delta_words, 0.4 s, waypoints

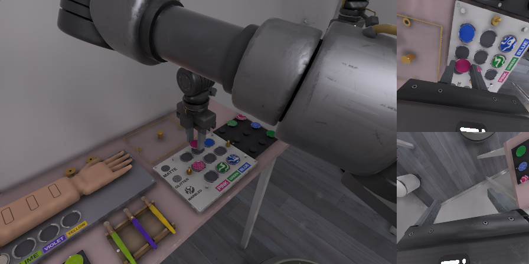R 472 292 784, 0 100 0, -89 0 -45, 110. L 2 460 522, 1 100 1, 69 0 -72, 35. Base. Camera 521, 1 63 78, 100 -2 0

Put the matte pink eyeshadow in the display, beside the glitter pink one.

R right 0 L left 26 down 18 near 17 tipaway 0 close 3 B500500500
